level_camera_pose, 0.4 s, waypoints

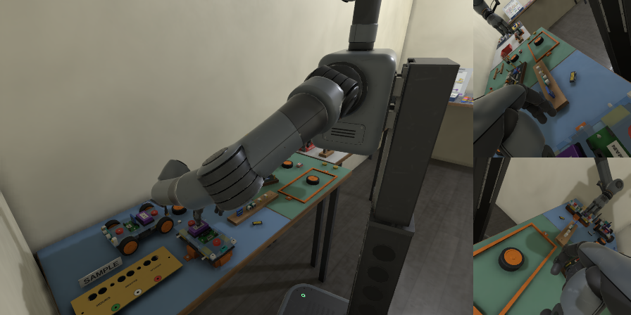R 319 511 1168, 0 100 -1, -59 -1 -80, 31, tips 17 14 109, 27 79 110, 6 44 75, -13 40 67. L -113 549 713, -4 100 -2, -70 -4 -71, 72, tips 17 0 123, 27 -89 125, 6 -89 124, -13 -40 66. Base. Camera 632, -1 42 91, 100 4 0
R580628542500600499441499420031t500500500i500500500m500500500r500500500 L472637428496600498430496429072t500500500i500500500m500500500r500500500 B500500500

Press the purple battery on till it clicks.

R579628542500600500442500419031i500500501 L471642427500600501429500429055t498487501 B500500499
